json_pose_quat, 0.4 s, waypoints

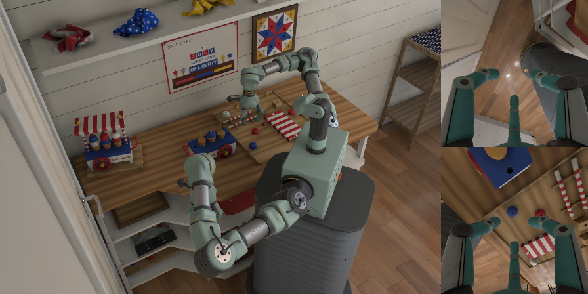R 414 -312 181, 1 1 -100, -14 -99 -1, 55, tips 0 -36 146, 31 18 146, -30 18 146. L 304 337 278, 0 0 -100, 42 -91 0, 60, tips 0 38 147, 33 -18 146, -33 -19 147. Base. Camera -163 1065 1395, 35 -64 -68, -90 -44 -4
{"right": {"position": [0.414, -0.312, 0.181], "rotation": [0.005, -0.997, 0.071, -0.007], "gripper": 0.055, "thumb": [0.000, -0.036, 0.146], "index": [0.031, 0.018, 0.146], "middle": [-0.030, 0.018, 0.146]}, "left": {"position": [0.304, 0.337, 0.278], "rotation": [0.002, 0.976, 0.218, 0.000], "gripper": 0.060, "thumb": [0.000, 0.038, 0.147], "index": [0.033, -0.018, 0.146], "middle": [-0.033, -0.019, 0.147]}, "base": [0.000, 0.000, 0.000]}

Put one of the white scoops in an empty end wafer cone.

{"right": {"position": [0.288, -0.419, 0.143], "rotation": [-0.001, -0.996, 0.092, -0.003]}, "left": {"position": [0.304, 0.336, 0.278], "thumb": [0.000, 0.038, 0.146], "index": [0.033, -0.019, 0.146], "middle": [-0.033, -0.019, 0.146]}}
